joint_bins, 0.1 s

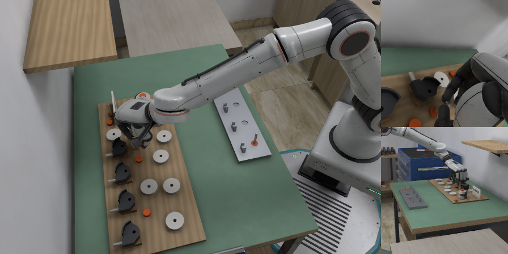R joints 46 33 85 -62 50 67, 487 -596 46, -1 -9 -100, -9 -99 10, 0, tips 24 53 154, 26 80 156, 9 61 105, -14 58 93, -31 56 84. Torso joints 384. Base. Camera 889 -112 827, -53 -36 -77, -55 84 -1

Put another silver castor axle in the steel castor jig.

128 126 127 130 130 124 1 128 129 128 128 127 128 128 128 127 128 128 127 128 129 126 128 128 128 128
